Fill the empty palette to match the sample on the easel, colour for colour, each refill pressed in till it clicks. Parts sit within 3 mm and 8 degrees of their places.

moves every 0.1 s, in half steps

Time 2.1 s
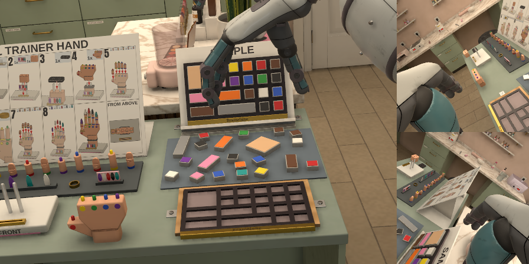C527 R511589602500600500400500499119t521486652i530630654m506630655e585586693 L516592464500600500600500503119t521514652i530370654m506370654e598595382

hold
R500498500
R500494500e493504497 L500502500
R500490500e487508494
R500486500e489504495 Le505492498
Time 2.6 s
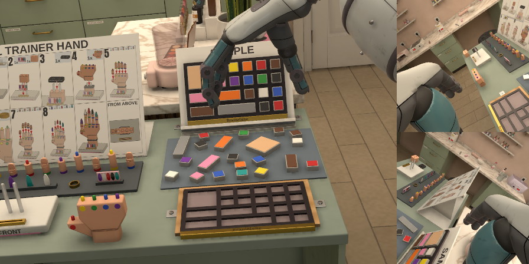C527 R511588602500600500400500499119t521486652i530630654m506630655e584587693 L516593464500600500600500503119t521514652i530370654m506370654e599594382

R500482500e491498496 Le508490497
R500478500e490494493 L500500500e511484496
R503474499e492490494 Le511482496
R503470499e493484495 Le513482495
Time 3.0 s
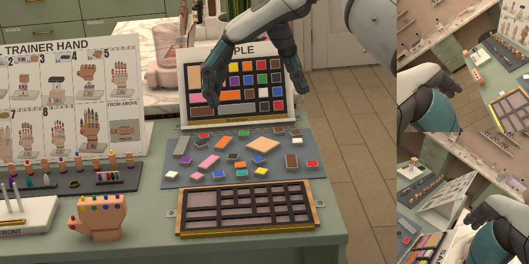C527 R511583602500600500400500499119t521486652i530630654m506630655e582586691 L516593464500600500600500503119t521514652i530370654m506370654e601591381

R500468500e493480495 L500502500e513480495
R500464500e494478493 Le514478493
R500462500e496472494 L500502500e516474494
R500460500e496472494 Le516474494
